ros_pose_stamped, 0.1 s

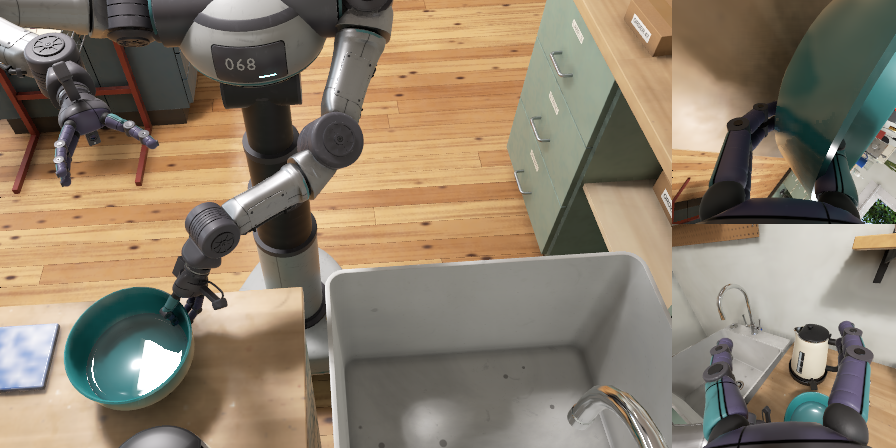R 405 -135 394, 87 48 -7, 48 -87 6, 83, tips 0 -50 96, 8 49 97, -8 49 97. L 419 -140 49, 38 -45 -81, 52 -61 59, 0, tips 0 3 91, 8 -7 98, -8 -7 98. Camera 883 100 868, -61 2 -79, 6 100 -3
right_pose: {position: {x: 0.4047, y: -0.1350, z: 0.3935}, orientation: {x: -0.703, y: -0.204, z: -0.665, w: 0.149}}
right_gripper: {position: 0.0832}
right_thumb: {thumb_x: 0.0000, thumb_y: -0.0498, thumb_z: 0.0961}
right_index: {index_x: 0.0076, index_y: 0.0490, index_z: 0.0969}
right_middle: {middle_x: -0.0076, middle_y: 0.0490, middle_z: 0.0969}
left_pose: {position: {x: 0.4191, y: -0.1397, z: 0.0486}, orientation: {x: 0.892, y: 0.328, z: 0.105, w: 0.293}}
left_gripper: {position: 0.0000}
left_thumb: {thumb_x: 0.0000, thumb_y: 0.0025, thumb_z: 0.0910}
left_index: {index_x: 0.0076, index_y: -0.0068, index_z: 0.0975}
left_middle: {middle_x: -0.0076, middle_y: -0.0068, middle_z: 0.0975}

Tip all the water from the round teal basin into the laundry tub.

right_pose: {position: {x: 0.4041, y: -0.1349, z: 0.3936}, orientation: {x: -0.702, y: -0.204, z: -0.666, w: 0.149}}
left_pose: {position: {x: 0.4188, y: -0.1389, z: 0.0637}, orientation: {x: 0.889, y: 0.327, z: 0.108, w: 0.301}}
left_thumb: {thumb_x: 0.0000, thumb_y: -0.0126, thumb_z: 0.0794}
left_index: {index_x: 0.0076, index_y: 0.0185, index_z: 0.0813}
left_middle: {middle_x: -0.0076, middle_y: 0.0184, middle_z: 0.0816}
